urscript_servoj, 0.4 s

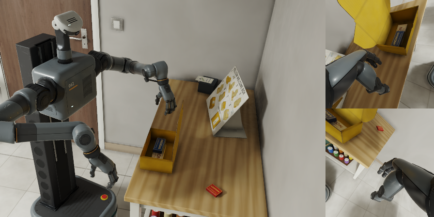R joints -4 95 -3 137 75 -62 35, 445 -301 916, -23 -5 -97, 94 25 -24, 60, tips 17 8 124, 27 85 125, 6 85 125, -16 85 121. L joints -5 64 7 137 66 -88 17, 428 310 919, -23 9 -97, -90 36 25, 69, tips 17 -4 124, 27 -89 125, 6 -89 125, -16 -89 121. Torso joints 601. Base. Camera 1037 -1104 1870, -33 78 -53, 90 43 6
servoj([-0.0781, 1.6563, -0.0448, 2.3877, 1.3137, -1.0789, 0.6129]) # right
rq_move(96) # right
set_thumb([0.017, 0.008, 0.124]) # right
set_index([0.027, 0.085, 0.125]) # right
set_middle([0.006, 0.085, 0.125]) # right
set_ring([-0.016, 0.085, 0.121]) # right
servoj([-0.0903, 1.1257, 0.1186, 2.3987, 1.1509, -1.5300, 0.3051]) # left
rq_move(73) # left
set_thumb([0.017, -0.004, 0.124]) # left
set_index([0.027, -0.089, 0.125]) # left
set_middle([0.006, -0.089, 0.125]) # left
set_ring([-0.016, -0.089, 0.121]) # left
set_torso([0.601])
set_base([0.000, 0.000, 0.0000])

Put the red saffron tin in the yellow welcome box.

servoj([-0.1055, 1.6590, -0.0176, 2.3934, 1.3131, -1.0756, 0.6140]) # right
rq_move(95) # right
servoj([-0.0974, 1.1246, 0.1261, 2.4059, 1.1506, -1.5312, 0.3057]) # left
rq_move(72) # left
set_thumb([0.016, -0.004, 0.124]) # left
set_index([0.028, -0.089, 0.125]) # left
set_ring([-0.017, -0.089, 0.121]) # left
set_base([0.065, 0.005, 0.1659])
